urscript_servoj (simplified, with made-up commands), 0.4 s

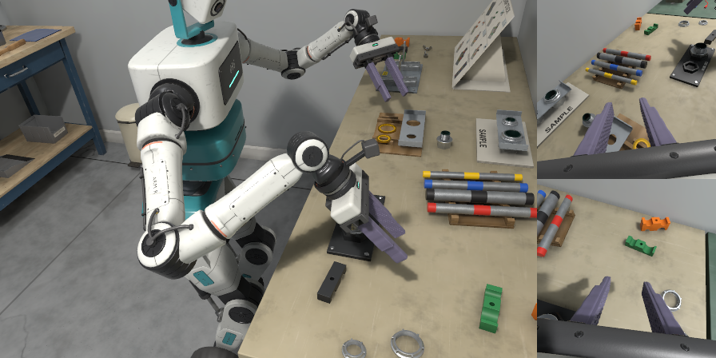R joints 29 63 -11 115 -124 83 28, 539 -400 983, 63 -1 -78, -2 -100 0, 55. L joints 45 40 -21 102 -100 79 -25, 566 154 1027, 43 -67 -61, -86 -51 -4, 46. Torso joints 342. Base. Camera 455 -1020 1584, -19 79 -58, 98 17 -10
right: servoj([0.5032, 1.1033, -0.1885, 2.0007, -2.1573, 1.4571, 0.4853])
right: rq_move(145)
left: servoj([0.7938, 0.7002, -0.3617, 1.7801, -1.7431, 1.3770, -0.4371])
left: rq_move(164)
set_torso([0.342])
set_base([0.000, 0.000, 0.0000])

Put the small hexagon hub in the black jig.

right: servoj([0.5036, 1.1031, -0.1879, 1.9993, -2.1557, 1.4566, 0.4839])
left: servoj([0.9438, 0.5516, -0.5233, 1.4795, -2.0462, 1.3412, -0.2801])
set_base([0.000, 0.000, 0.0001])
